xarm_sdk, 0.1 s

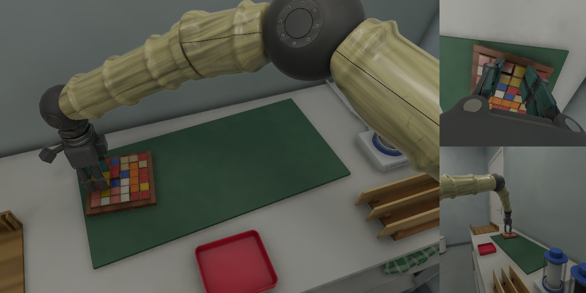R 931 28 52, -1 1 -100, 87 -50 -1, 43. Camera 387 120 735, 47 -43 -77, -66 -75 1
arm.set_servo_cartesian([930.8, 28.0, 51.8, -179.6, -0.1, 60.3])
arm.set_gripper_position(328)

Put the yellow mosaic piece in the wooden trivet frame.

arm.set_servo_cartesian([931.0, 27.9, 50.4, -179.7, -0.1, 60.3])
arm.set_gripper_position(306)
